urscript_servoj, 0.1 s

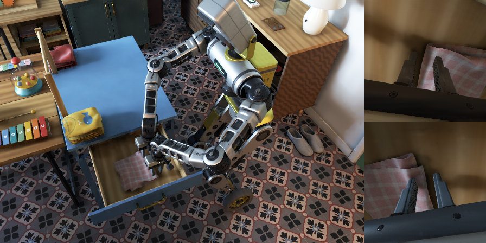R joints 72 2 -104 64 -107 66 154, 484 27 699, 13 1 -99, -99 -9 -13, 28. L joints 69 32 -98 87 65 -67 -22, 473 142 701, 13 1 -99, 99 10 13, 28. Torso joints 354. Base. Camera 643 890 1949, -24 -60 -76, -93 37 0
servoj([1.2618, 0.0329, -1.8229, 1.1209, -1.8744, 1.1519, 2.6835]) # right
rq_move(190) # right
servoj([1.2065, 0.5567, -1.7188, 1.5237, 1.1335, -1.1757, -0.3776]) # left
rq_move(189) # left
set_torso([0.354])
set_base([0.000, 0.000, 0.0000])

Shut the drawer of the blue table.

servoj([1.2517, 0.0216, -1.7916, 1.0769, -1.7831, 1.2131, 2.6070]) # right
servoj([1.2030, 0.5526, -1.6982, 1.4979, 1.2385, -1.2170, -0.4419]) # left
set_base([0.000, 0.000, -0.0001])
